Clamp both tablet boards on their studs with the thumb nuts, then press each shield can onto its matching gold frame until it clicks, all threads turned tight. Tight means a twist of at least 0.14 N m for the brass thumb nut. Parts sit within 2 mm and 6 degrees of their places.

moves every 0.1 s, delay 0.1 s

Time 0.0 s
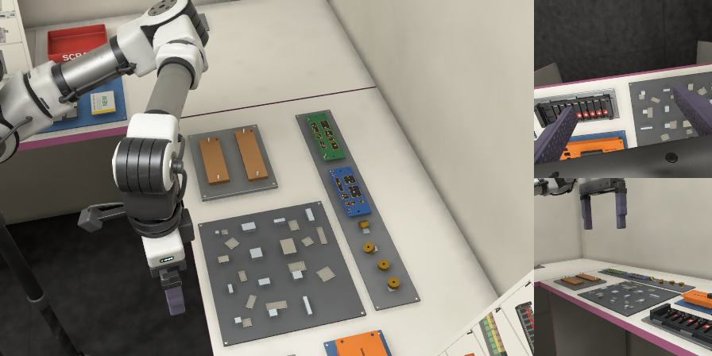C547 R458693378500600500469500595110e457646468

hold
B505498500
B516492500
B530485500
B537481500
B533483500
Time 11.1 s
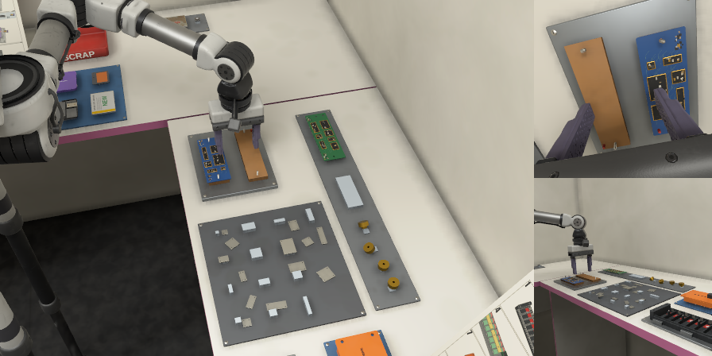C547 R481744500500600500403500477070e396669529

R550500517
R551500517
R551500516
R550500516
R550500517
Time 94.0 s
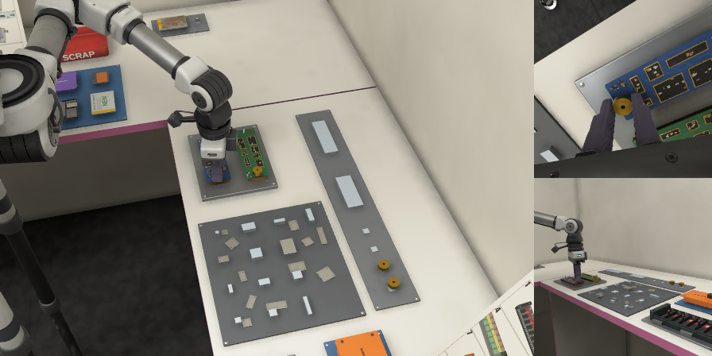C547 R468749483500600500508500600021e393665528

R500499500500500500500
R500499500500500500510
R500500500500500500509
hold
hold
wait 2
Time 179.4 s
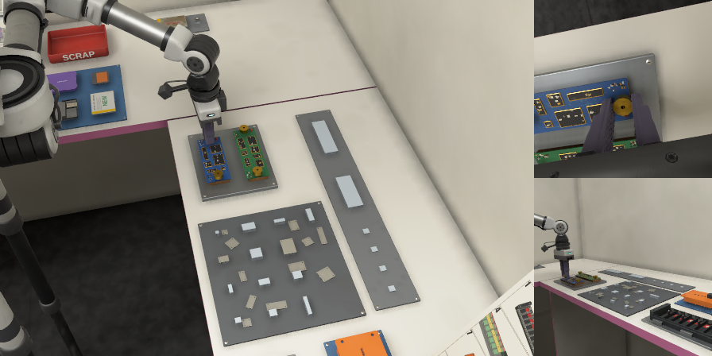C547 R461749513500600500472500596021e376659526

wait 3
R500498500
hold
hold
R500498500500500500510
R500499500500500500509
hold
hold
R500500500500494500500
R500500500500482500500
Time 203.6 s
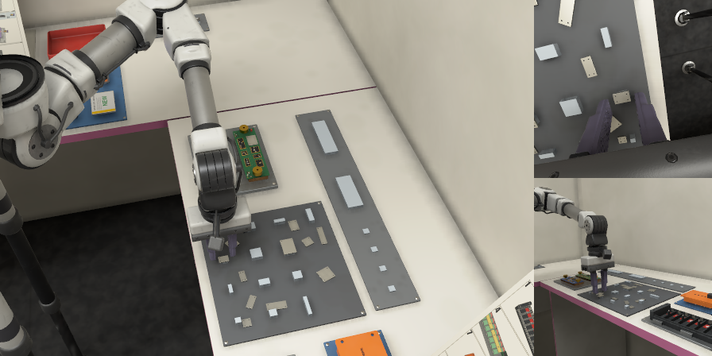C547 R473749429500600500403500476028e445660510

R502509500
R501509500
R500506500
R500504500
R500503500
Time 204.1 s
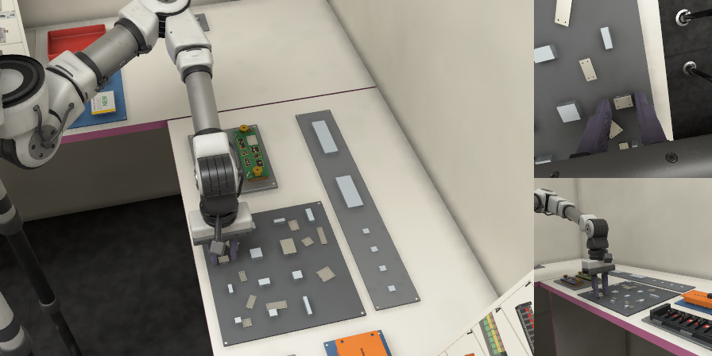C547 R473752429500600500403500476028e446662510

hold
hold
hold
R500500501500500500472
hold
hold
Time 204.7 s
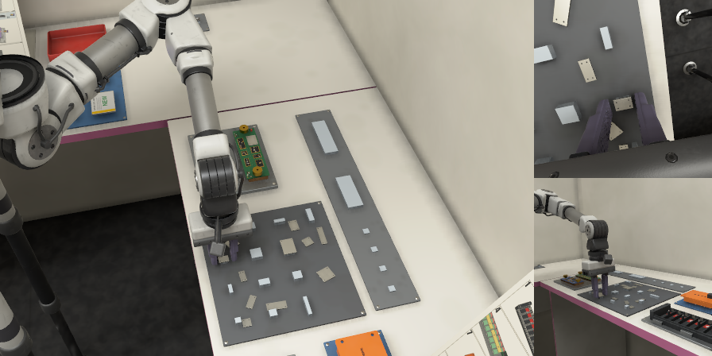C547 R473753429500600500403500476028e446662510

hold
hold
hold
R500497500
R500493500
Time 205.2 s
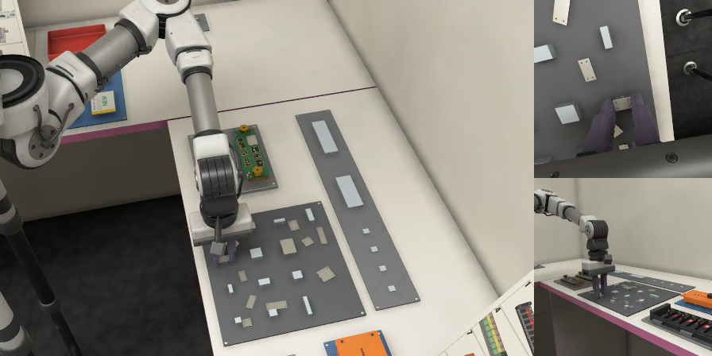C547 R473753429500600500403500476020e446662510

R502486506
R504478517
R507479532
R510489545
R512498553
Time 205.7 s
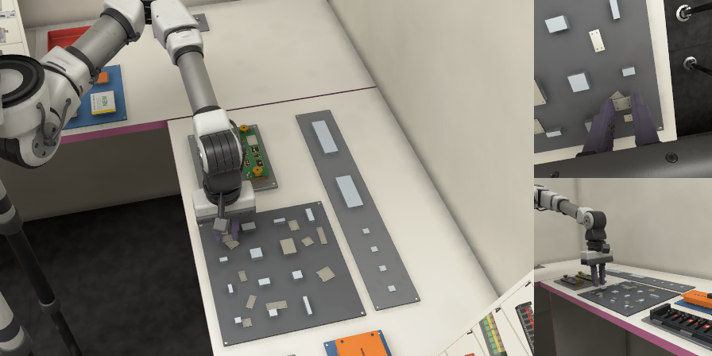C547 R475744439500600500403500477020e438656514

R512500555
R512500555e463502515
R512500556
R512501556
R512500556
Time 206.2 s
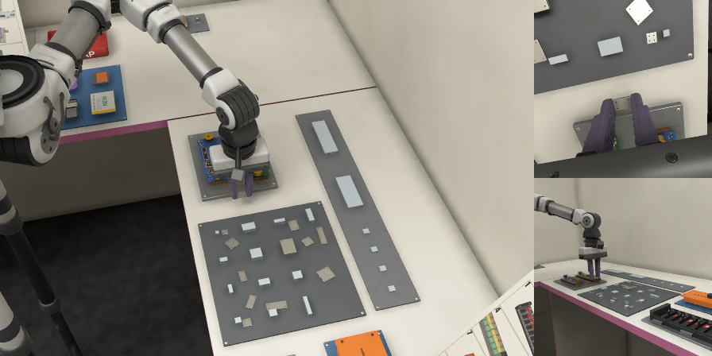C547 R482744468500600500403500477020e418656523

R513500555
R513500555
R511503550
R509508541
R505511526
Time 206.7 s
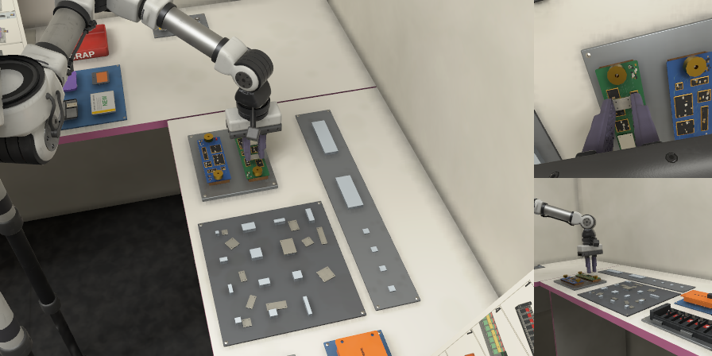C547 R488745495500600500403500476020e407658526

R503511511
R501508502
hold
hold
R500500500
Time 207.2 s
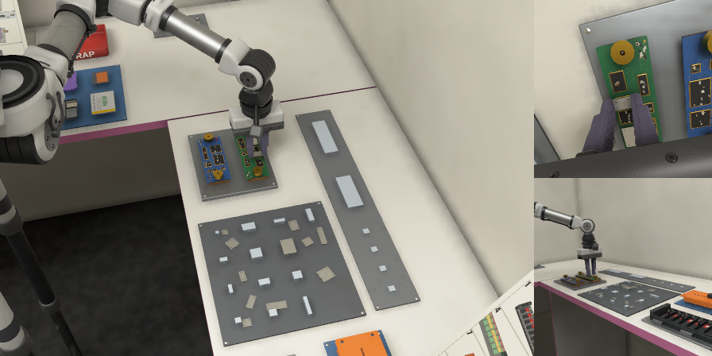C547 R489749500500600500403500476020e407661526

hold
R500501500
R500502500
R500503501
R500503501
R500502500
R500502500
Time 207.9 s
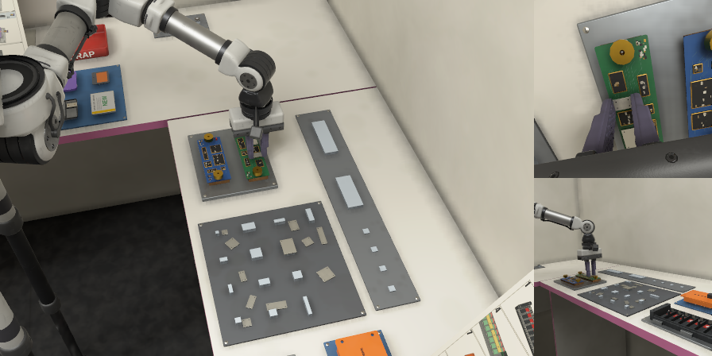C547 R489750500500600500403500476020e407661527

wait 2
R500501500500500500510
R500501500500500500504
hold
R500498500
R500496500
R500496500
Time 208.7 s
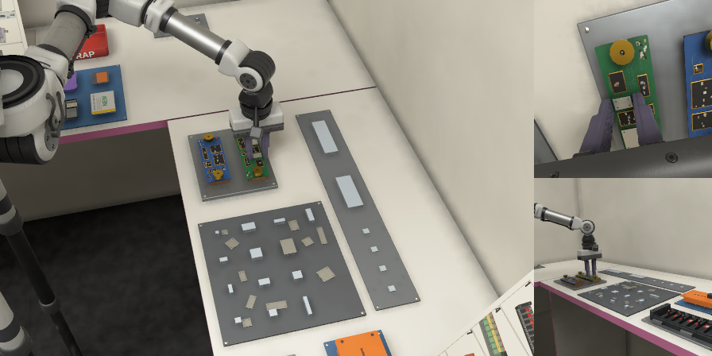C547 R489750500500600500403500476024e407661527

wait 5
R500500500500500500477
hold
hold
hold
hold
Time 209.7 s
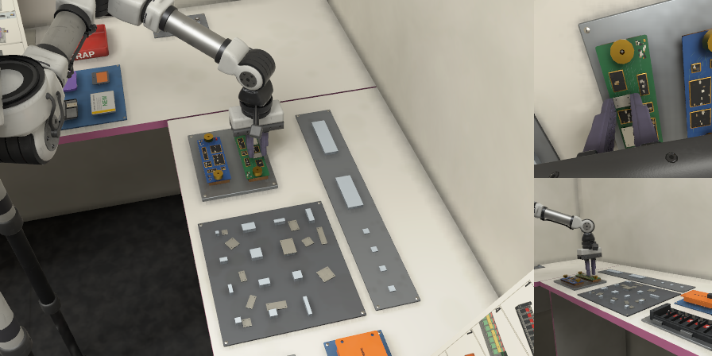C547 R489749500500600500403500476004e407661526

hold
hold
R500502499
R500504499
R500507499
R500509500
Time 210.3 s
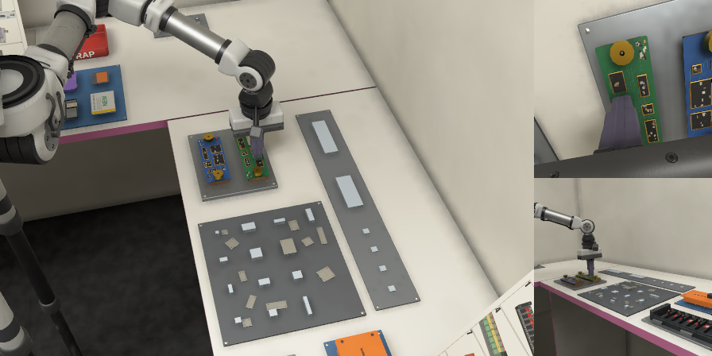C547 R489750500500600500403500476000e407661527

R499512500
R499513500
hold
R499508500
R500500500
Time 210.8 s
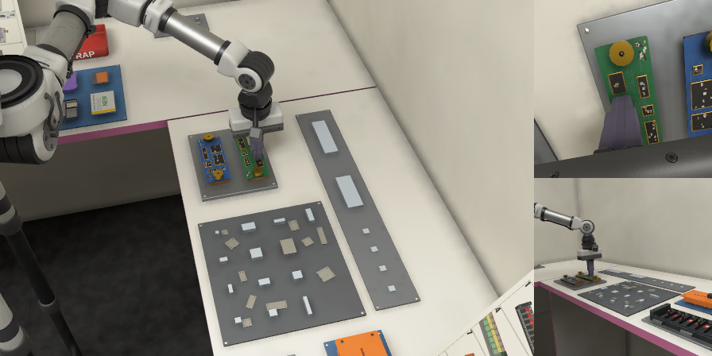C547 R489750500501600500403501476000e407661527

R500491500
R500481500
R500480500
hold
R501498500
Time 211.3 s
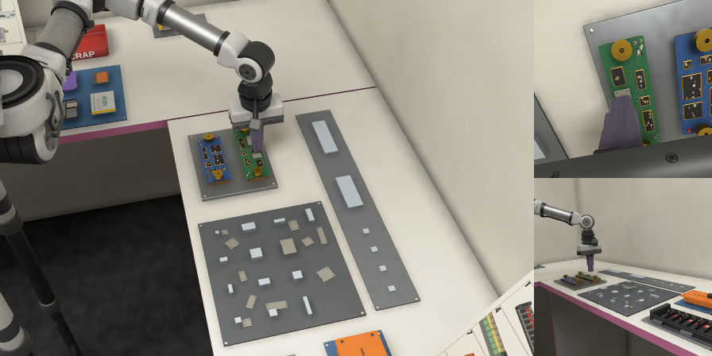C547 R489744500500600500403500477000e406658526

hold
hold
R497500489500497500530
R495501476500494500500
R493501462500491500500
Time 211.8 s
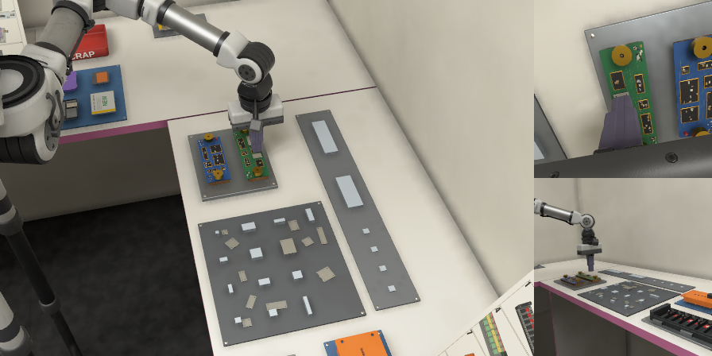C547 R488744495500600500404500472000e407657526

R491500454500489500500
R490500450500488500500
R490500449500488500500
R490500449500488500500
R490500449499487500500
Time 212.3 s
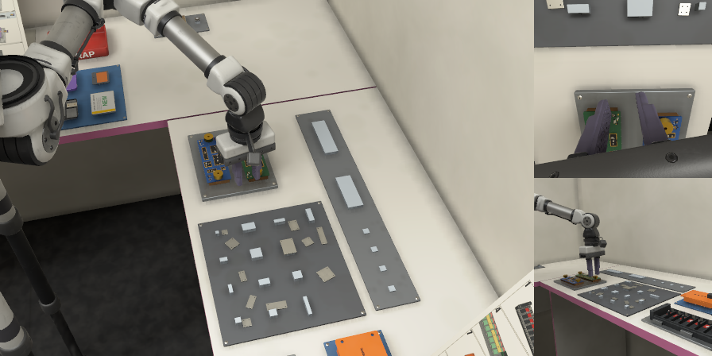C547 R483744470500600501412501453030e416654523

R490501449499487500500
R490501449500487501500
R490504451500488501500
R491508456500489500500e533510487
R494514471499493500500e523514492
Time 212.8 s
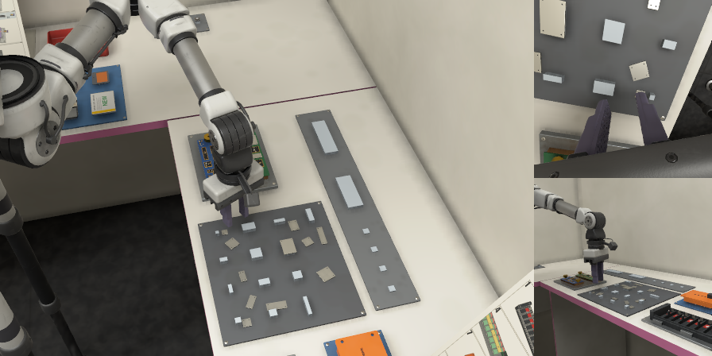C547 R478745446500600501423500436030e430654518

R496518485499497500500
R499513496
R500505499
hold
hold
R500504500
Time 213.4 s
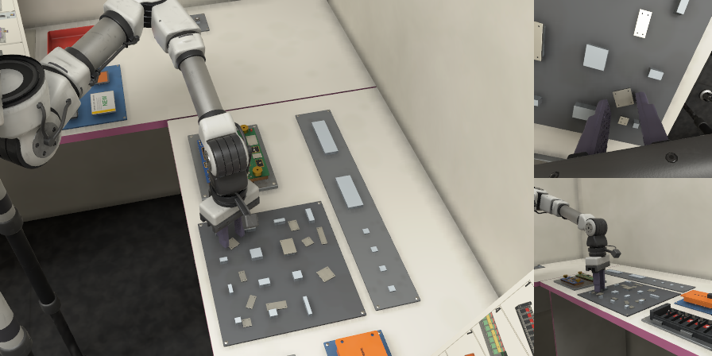C547 R477751440500600500426500433030e437659515

R500509500
R500509500
R499507500
R499504500
R500503500
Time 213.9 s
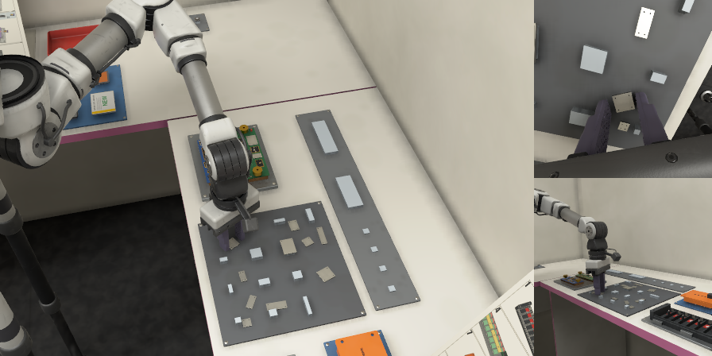C547 R477754440500600500426500433030e438661515

hold
hold
hold
R500500500500499500470
hold
hold
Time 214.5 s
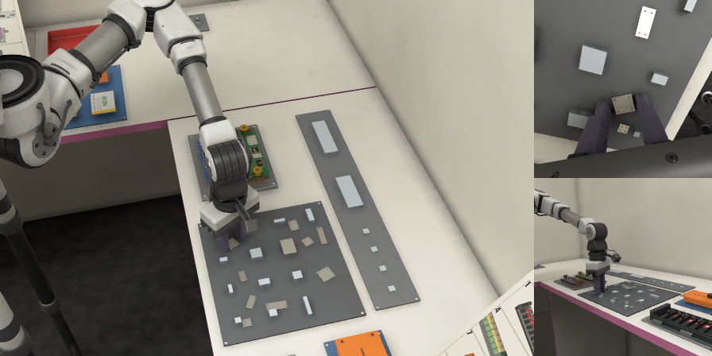C547 R477755440500600500427500432023e438662515

hold
hold
hold
R500497500
R500493500
R500484503500501500500
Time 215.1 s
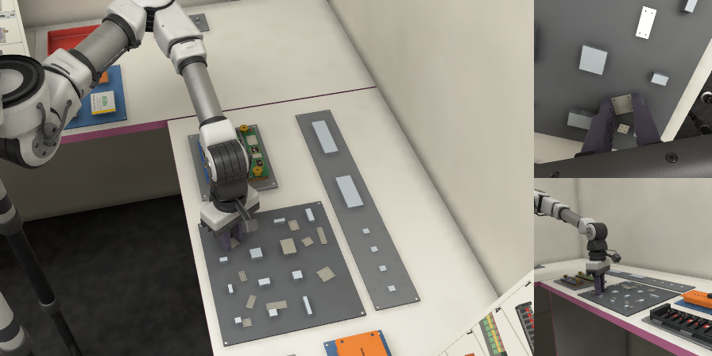C547 R477754440500600500427500432021e438661515

R501473510500503500500
R504474523500505500500
R507485539500508500500
R509496549500511500500
R509499553500512500500
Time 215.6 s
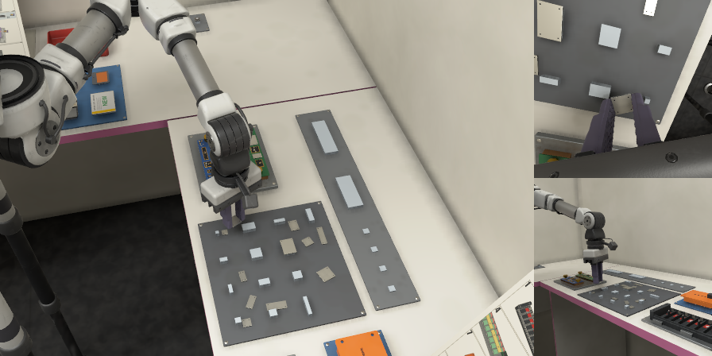C547 R479744452500600500421500439021e424654520

R509500553501512500500
R508500554501512500500
R509501554500512500500
R509501553500512500500
R509500553500512500500
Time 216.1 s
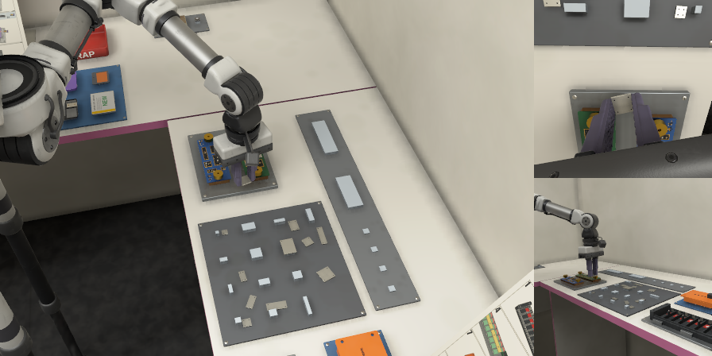C547 R484744480500600499409500458021e409655525

R509500553501512500500
R508503548501511500500
R506507537500509500500
R504510524500505500500
R502511511
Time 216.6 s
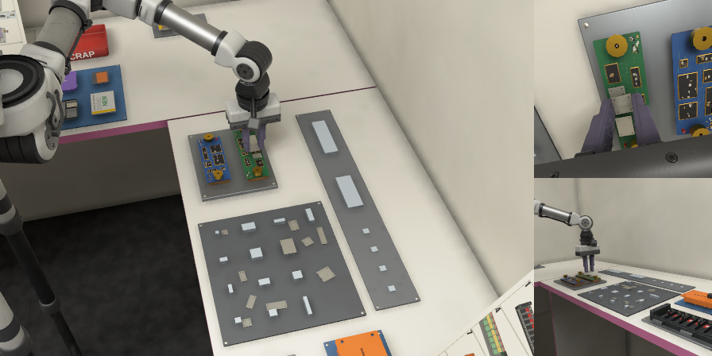C547 R487746502500600499403499475021e405658526

R501508503501501499500
R500504500
hold
hold
hold
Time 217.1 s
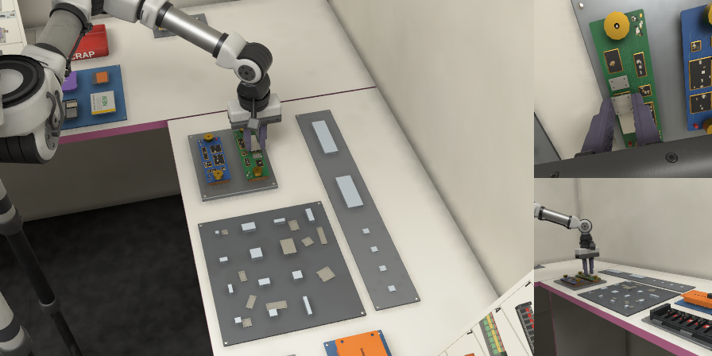C547 R488749505500600500403500477021e405660527

R500501499
R500503499
R500503499500501500500
R500503499
hold
R500502500
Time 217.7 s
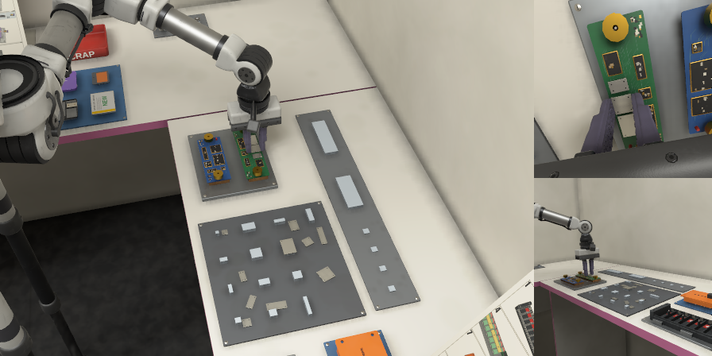C547 R488750505500600500403500478021e405661527

hold
hold
R500501500500500500510
R500501500500500500504
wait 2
R499499500
R500496500
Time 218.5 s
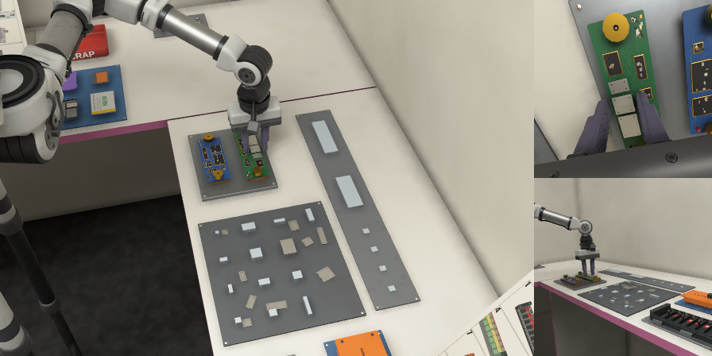C547 R488750505500600500403500478028e405661527

R501495500
hold
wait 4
R500500500500500500475
hold
hold
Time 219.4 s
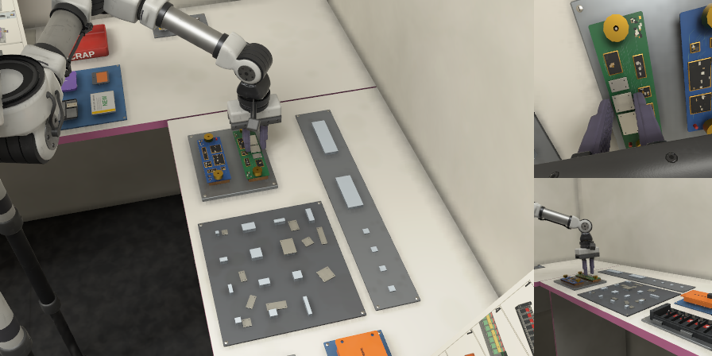C547 R488749505500600500403500478025e405660527

hold
hold
hold
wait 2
R500501500
R499503501
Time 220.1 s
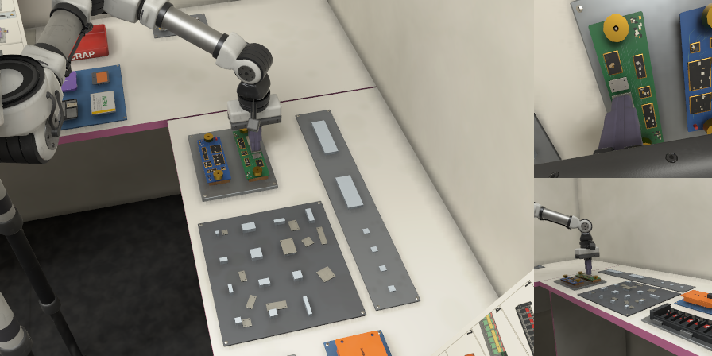C547 R488749505500600500403500478000e405660527

R499505501
R500507501
R500509500
R500512500
R499513500
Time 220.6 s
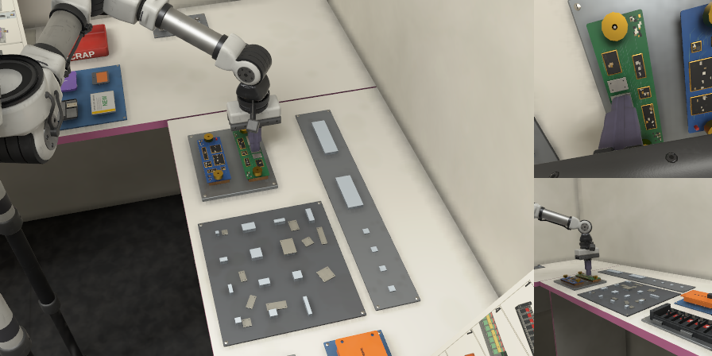C547 R488750505501600500403501478000e405661527

hold
R499508500
R500501500
R500492500
R500482500
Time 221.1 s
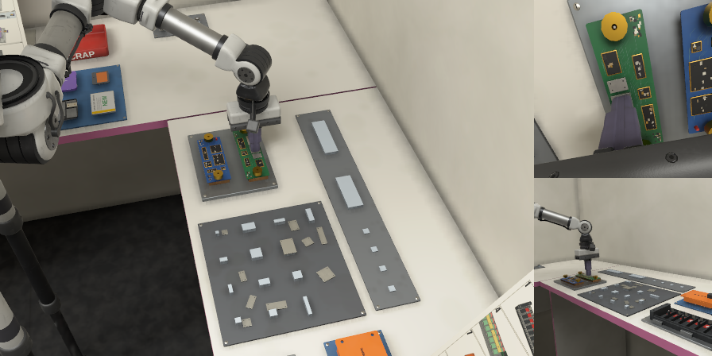C547 R488749505500600500403500477000e404660527

R500480500
R500489500
hold
hold
hold
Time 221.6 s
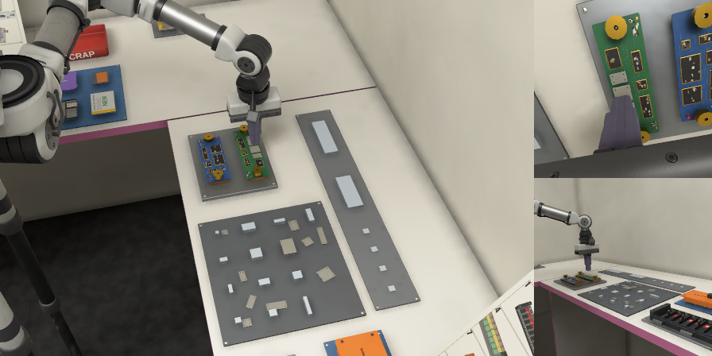C547 R488744505500600500403500478000e403657526

R505500487500499500526
R511500472
R517500458
R520501450
R521501446500499500500
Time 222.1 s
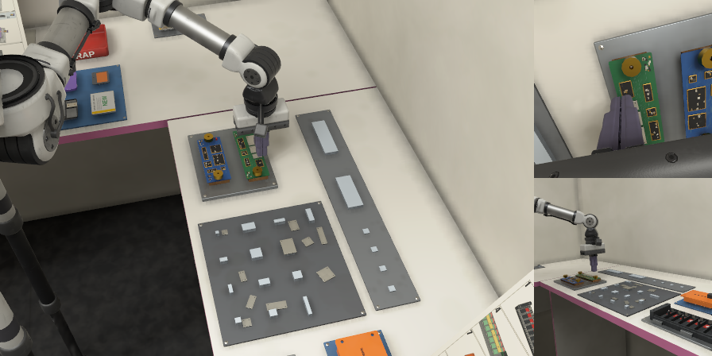C547 R493744493500600500403500477008e410657525

R521501446
R521500446500499500500
R521500446
R521502447499499500500
R520506451
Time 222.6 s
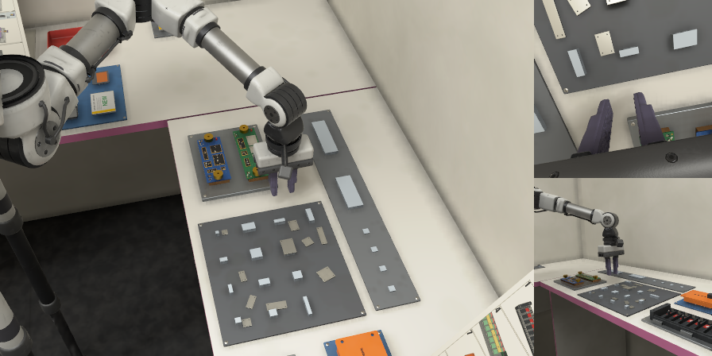C547 R504744464500600500403500475026e432658518

R514514465
R507520482
R502515494
hold
hold
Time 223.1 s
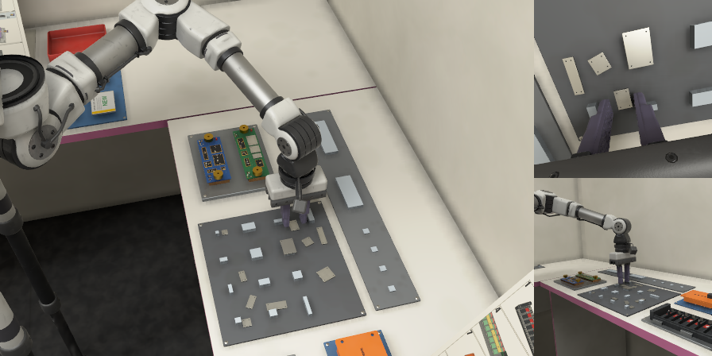C547 R509751452500600500403500474026e446663510

hold
R500504501
R500508501
R500509500
R500507500
R500505500
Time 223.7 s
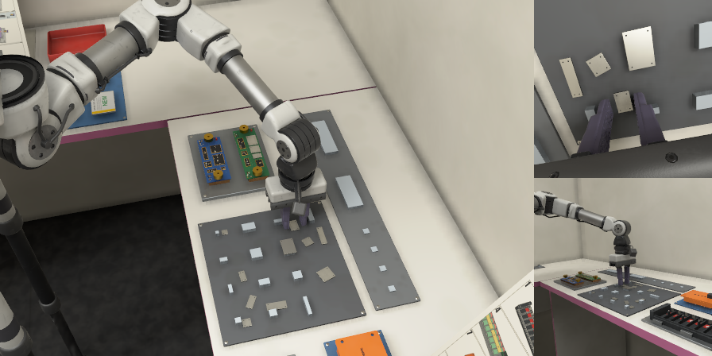C547 R509753452500600500403500475026e446664510

R500503500
hold
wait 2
R500500500500500500474
hold
hold
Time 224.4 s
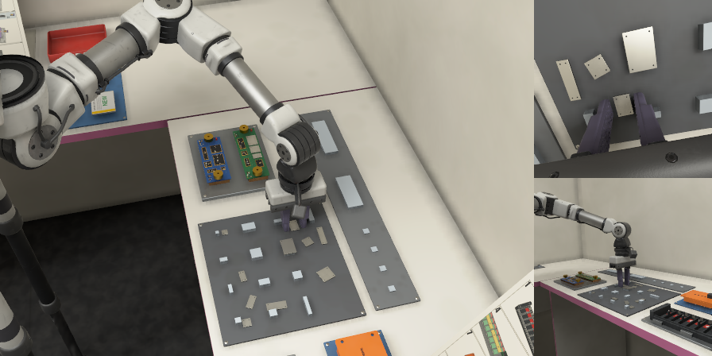C547 R509755452500600500403500475026e446665510

hold
hold
hold
R500497500
R500493500
R498484504
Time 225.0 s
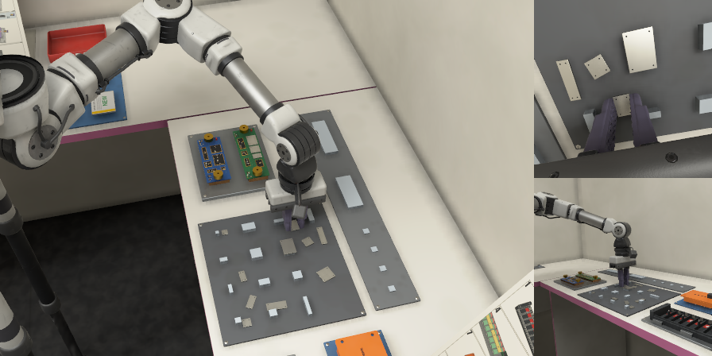C547 R509754452500600500403500475017e446664510

R495473511
R490473523
R483485538e468492518
R479496549e460498522
R478500552500501500500
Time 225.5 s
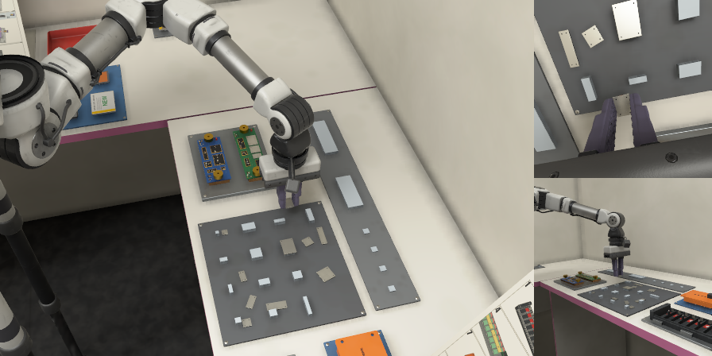C547 R505744461500600500403500475017e437659515

R478500552
R477501551
R480503546500501501500
R484507537
R490511524
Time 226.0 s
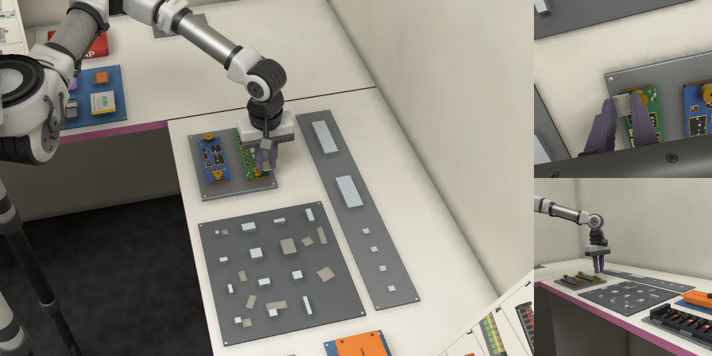C547 R492745489500600499403500476017e412658525

R495512511
R499508503
R500504500
hold
R500500500
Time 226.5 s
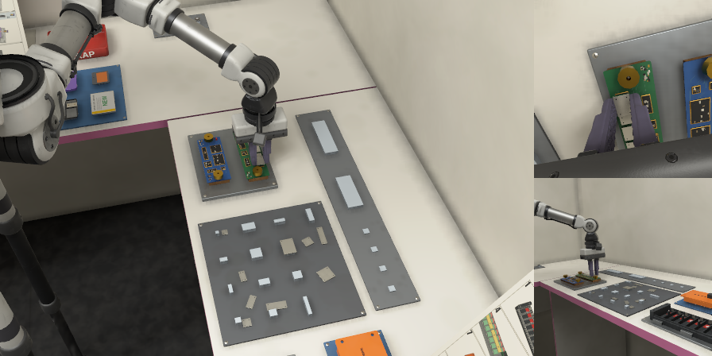C547 R491749494500600500403500476017e411660526

hold
R500500500
R500502500
R500503499
R500503499
R500502500
R500502500
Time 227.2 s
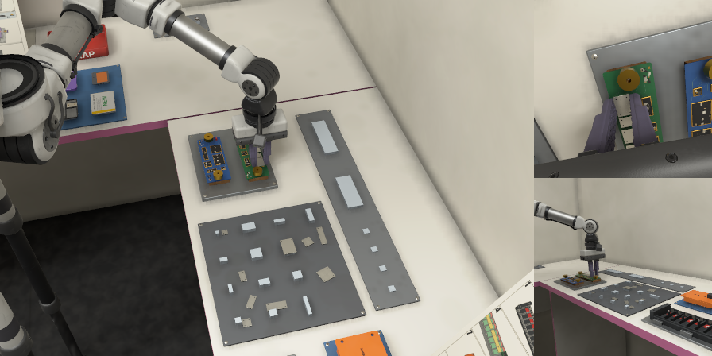C547 R490750493500600500403500476017e411660526

hold
hold
R500501500500501500510
R500501500500501500504
hold
R500500500
